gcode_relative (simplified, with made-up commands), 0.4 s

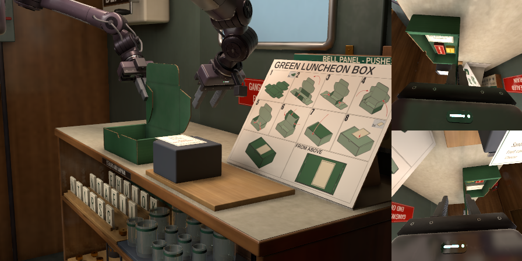R 587 -183 1008, 1 70 -72, -100 1 0, 42. L 551 85 1002, 0 -70 -71, 100 -1 0, 4. Base. Camera -71 -1217 1161, 51 84 -18, 85 -52 0

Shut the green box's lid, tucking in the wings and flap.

T1 G91 G1 X-35.7 Y31.2 Z-3.3
T2 G91 G1 X-0.7 Y0.6 Z0.3 A0.0 B0.0 C0.0 S1.2
M100 (base) 0.1 -0.1 -0.1
